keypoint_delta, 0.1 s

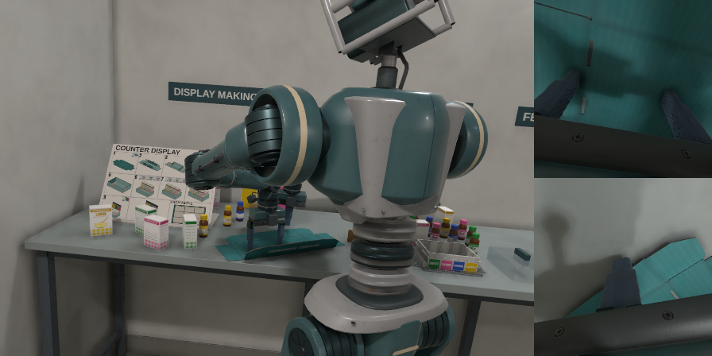R 108 448 1313, -4 100 6, 100 4 -3, 0. L 27 468 1135, 0 100 0, 89 0 46, 97. Base. Camera 482, 2 21 98, 100 -7 0

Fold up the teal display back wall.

R496517508496500499505500499 L499510501500502502494498494 B500500500
